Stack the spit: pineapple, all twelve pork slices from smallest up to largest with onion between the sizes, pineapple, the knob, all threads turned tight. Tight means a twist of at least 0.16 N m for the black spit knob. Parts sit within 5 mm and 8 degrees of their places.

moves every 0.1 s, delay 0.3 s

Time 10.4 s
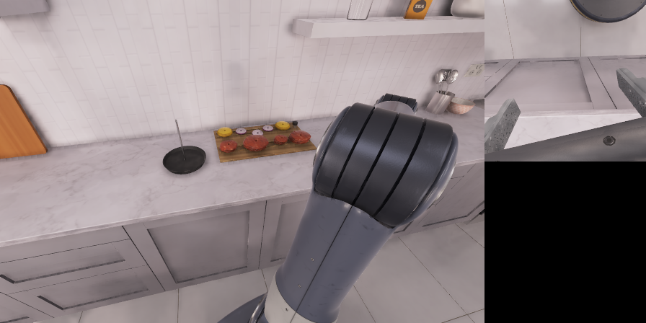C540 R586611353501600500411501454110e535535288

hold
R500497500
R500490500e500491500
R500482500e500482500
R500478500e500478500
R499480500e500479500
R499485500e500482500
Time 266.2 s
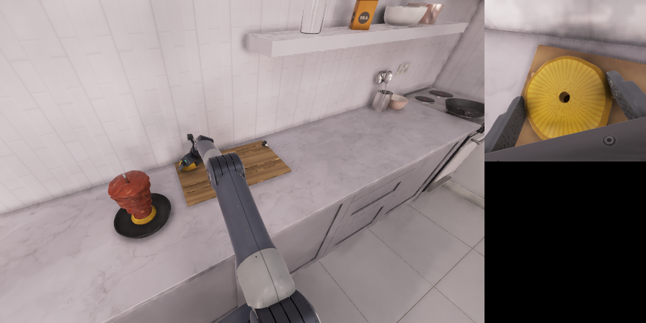C540 R431670450447577537557500582090e492599354

R500486499
hold
R501497499
R501498499
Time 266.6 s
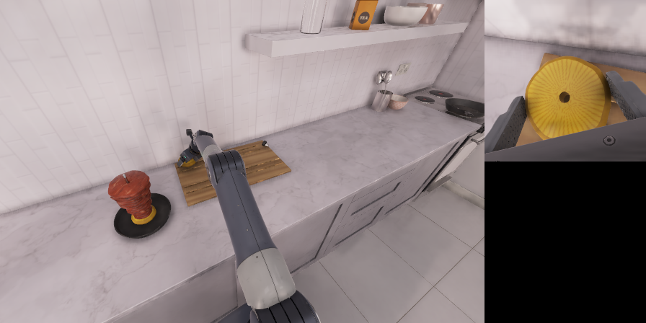C540 R431663450448577537557500582089e492595353

hold
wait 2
R500487496500498500500
R500474490500496500500
R499462480500493501500
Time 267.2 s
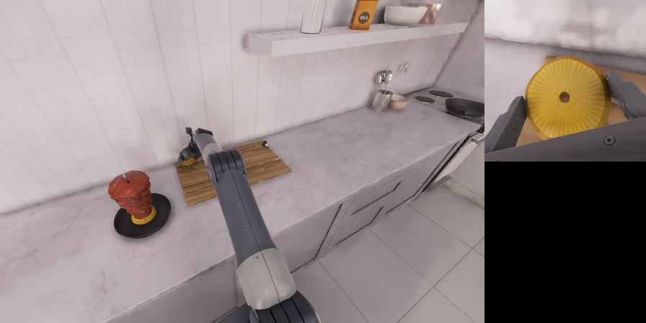C540 R430661450448577537557500582089e492595353

R497456470500490501500
R495454462500489500500
R493454456500487500500
R491457453500486500500
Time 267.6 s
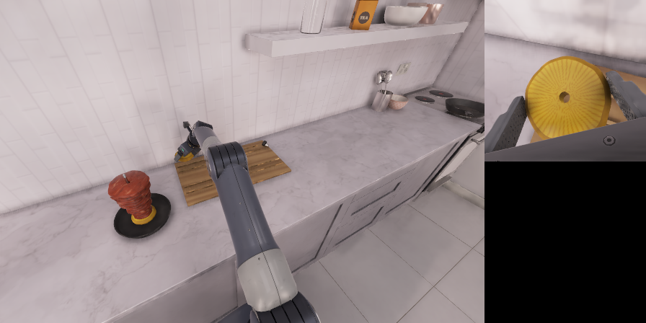C540 R430650444444576533551500586089e493587350

R490459451500485500500
R487462449499485500500
R484464448499485500500
R482467448500485500500
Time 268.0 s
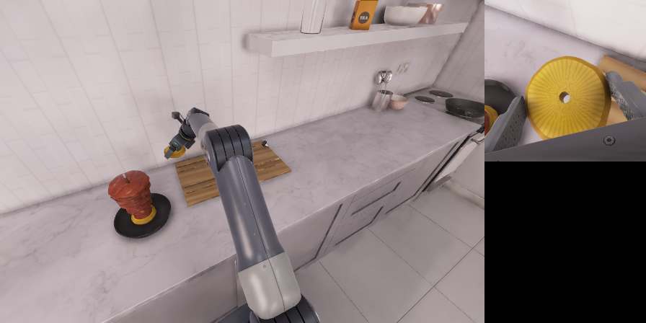C540 R427631425439576522533500594089e495569339

R478470447500485500500
R474475447500486500500
R471481448499487500500
R471491454499489500500
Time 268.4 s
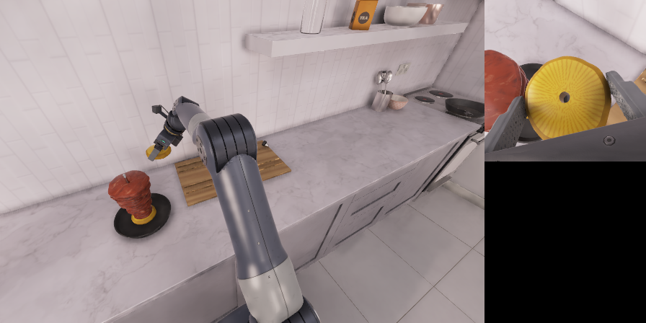C540 R419616403436577508511499599089e496556327

R472499461500491500500
R480505471500493501500
R488508480500495501500
R495506490
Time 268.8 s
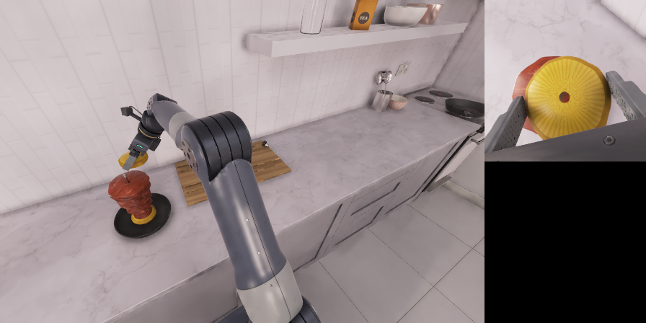C540 R407610382436577496493500600089e493551318

hold
hold
hold
R501500498
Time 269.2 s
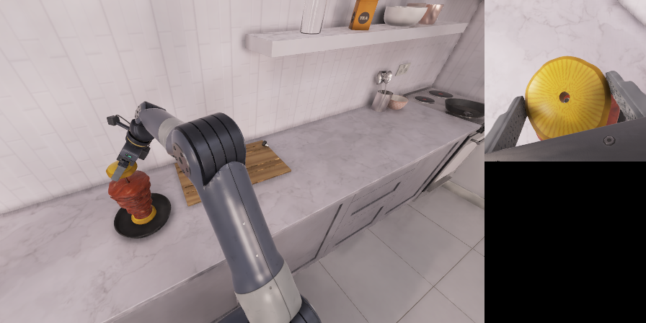C540 R401613374436577492487500599089e491551315

R500501497
R500502497
R501504499
R502506499
R502508499
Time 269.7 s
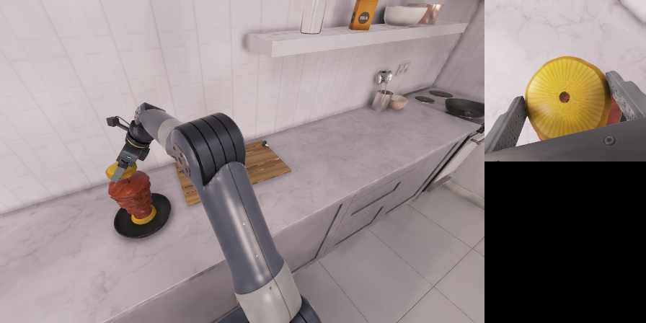C540 R401614374436576492487500599089e490551315

R502510499
R501512500
R502513500
R502513499
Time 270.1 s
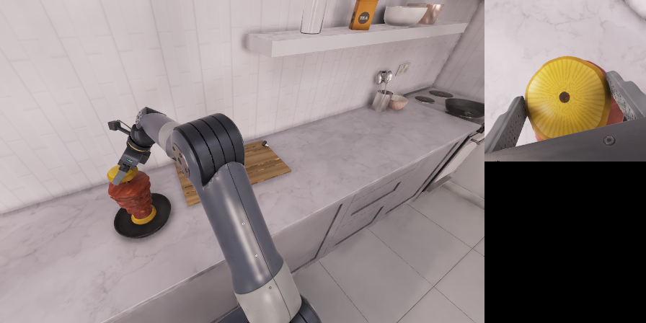C540 R401617374436576492487500599089e490551315

R502509499
R501506499500500500516
R501502499
hold
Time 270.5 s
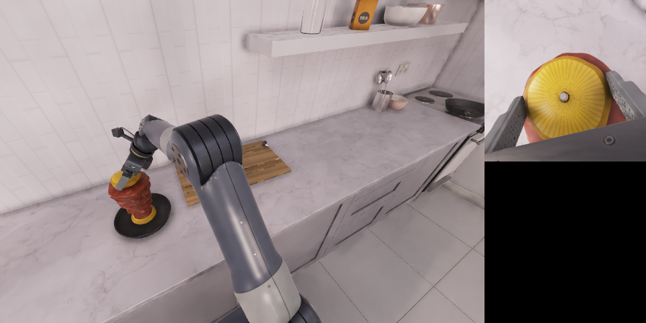C540 R401623374436576492487500599089e489552317

hold
hold
hold
R504494500
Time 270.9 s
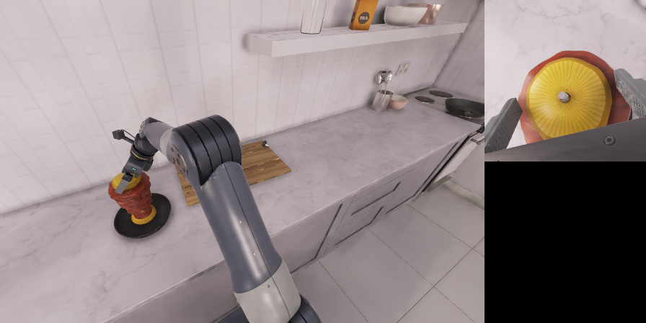C540 R401625374436577492487500599105e489553317

R507488500
R511480501
R514475503500500500460
R519474509500500500460
R523479518500500500460
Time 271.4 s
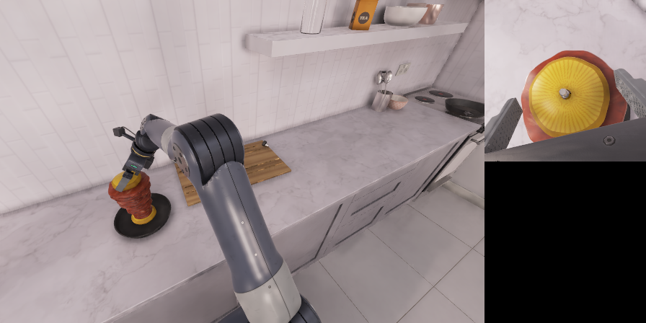C540 R403621374436577492487500599105e490552316

R524497533500500500461
R524516546
R522531551499505498500
R519536550499511495500
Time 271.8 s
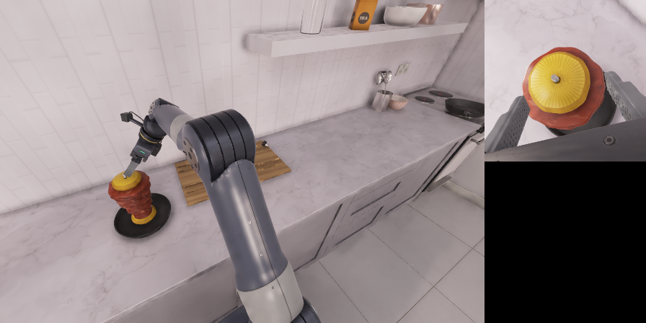C540 R411612380436577492488500599082e494549316

R518540549498517492500
R517542549498523490500
R517544550498527488500
R517543548498527487500
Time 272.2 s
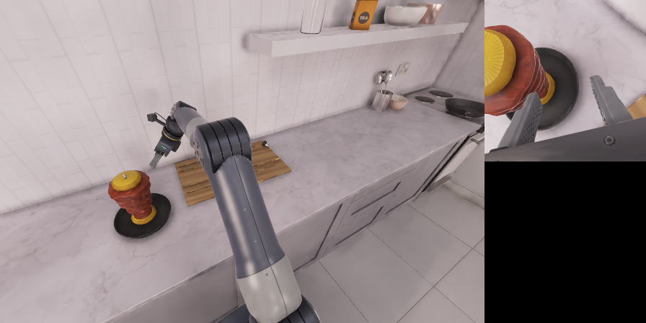C540 R420626402440580497498502600056e494560330

R516539543498524489500
R515535537499521491500
R512528528500515493500
R508519518500509496500
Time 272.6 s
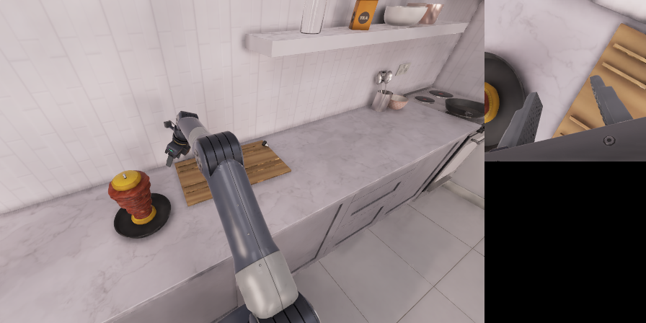C540 R427645424457589513536503593056e490574341

R504509509500505498500
R502503503
hold
hold
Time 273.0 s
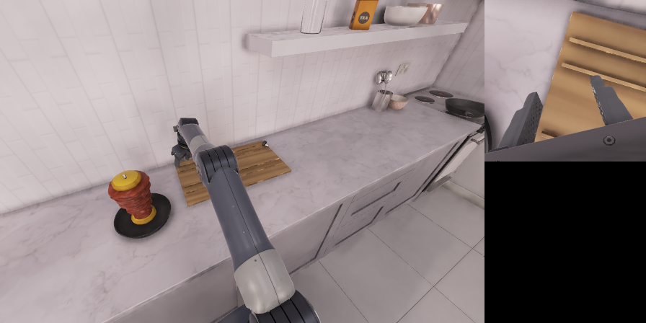C540 R431656435468593520554501584056e487589348

hold
hold
R500498499
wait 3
B500498500
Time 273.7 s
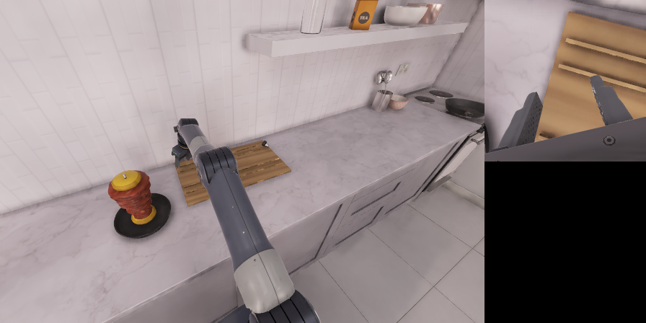C540 R431656435469593520554500584056e487590349

B500492500
B500484500
B501475500
B501466500
B501459500
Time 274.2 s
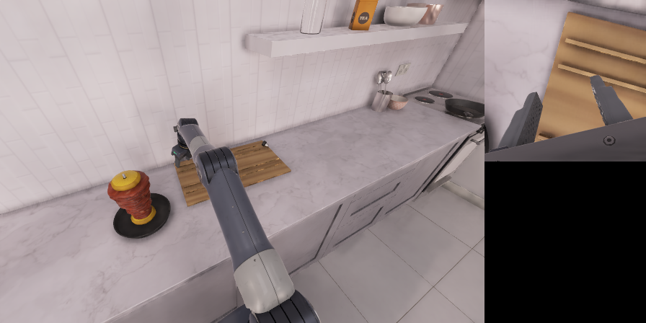C540 R431656436469593520554500584056e487590349

B502453500
B502447500
B502442500
B502438500
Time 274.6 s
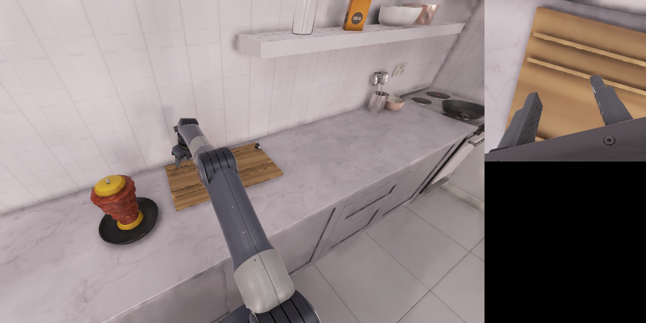C540 R431656436469593520554500584056e487590349

B502434500
B502432500
B502430501
B502431501
